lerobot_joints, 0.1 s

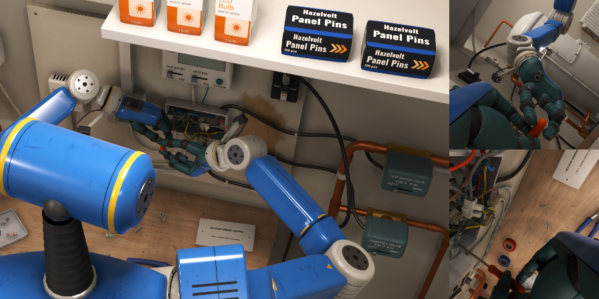R joints 36 56 -34 107 93 -52 149, 591 -82 299, 37 93 4, 1 4 -100, 5, tips 15 33 123, 16 61 125, 6 45 63. L joints 61 27 -40 71 109 -63 -66, 614 -79 303, 9 -47 -88, 16 87 -46, 0, tips 17 -38 124, 16 -56 125, 7 -44 63. Torso joints 753. Camera -590 -215 1515, 70 0 -71, 6 -100 6
{"right_j1.pos": 36.4, "right_j2.pos": 55.9, "right_j3.pos": -33.7, "right_j4.pos": 106.5, "right_j5.pos": 93.4, "right_j6.pos": -51.5, "right_j7.pos": 149.2, "right_grip.pos": 6, "right_thumb_x.pos": 15.3, "right_thumb_y.pos": 32.6, "right_thumb_z.pos": 123.0, "right_index_x.pos": 16.3, "right_index_y.pos": 61.1, "right_index_z.pos": 125.3, "right_middle_x.pos": 6.3, "right_middle_y.pos": 45.0, "right_middle_z.pos": 62.8, "left_j1.pos": 60.7, "left_j2.pos": 26.7, "left_j3.pos": -39.6, "left_j4.pos": 71.1, "left_j5.pos": 108.5, "left_j6.pos": -62.7, "left_j7.pos": -66.0, "left_grip.pos": 0, "left_thumb_x.pos": 16.9, "left_thumb_y.pos": -37.8, "left_thumb_z.pos": 124.0, "left_index_x.pos": 16.2, "left_index_y.pos": -56.3, "left_index_z.pos": 125.2, "left_middle_x.pos": 6.8, "left_middle_y.pos": -44.4, "left_middle_z.pos": 63.5, "t1.pos": 752.9}

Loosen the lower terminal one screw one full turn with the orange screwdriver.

{"right_j1.pos": 30.8, "right_j2.pos": 52.1, "right_j3.pos": -29.8, "right_j4.pos": 103.8, "right_j5.pos": 99.8, "right_j6.pos": -47.5, "right_j7.pos": 139.9, "right_grip.pos": 7, "right_thumb_x.pos": 15.3, "right_thumb_y.pos": 31.6, "right_thumb_z.pos": 124.0, "right_index_x.pos": 16.1, "right_index_y.pos": 61.9, "right_index_z.pos": 125.3, "right_middle_x.pos": 6.3, "right_middle_y.pos": 43.0, "right_middle_z.pos": 66.8, "left_j1.pos": 58.7, "left_j2.pos": 25.2, "left_j3.pos": -37.0, "left_j4.pos": 68.6, "left_j5.pos": 111.1, "left_j6.pos": -62.4, "left_j7.pos": -70.1, "left_grip.pos": 0, "left_thumb_x.pos": 20.0, "left_thumb_y.pos": -70.8, "left_thumb_z.pos": 106.9, "left_index_x.pos": 22.9, "left_index_y.pos": -24.2, "left_index_z.pos": 106.6, "left_middle_x.pos": 6.8, "left_middle_y.pos": -44.3, "left_middle_z.pos": 63.3, "t1.pos": 752.9}
